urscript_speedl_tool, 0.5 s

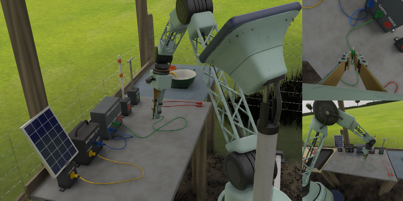R -36 940 1730, -16 98 -10, -42 3 91, 12. Base. Camera 1858, -3 44 90, 100 7 0

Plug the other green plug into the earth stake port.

speedl(in_tool([-0.092, 0.278, -0.010, -0.12, 0.00, 0.62]), a=5)
rq_move(255)
set_base([0.000, 0.000, 0.000])
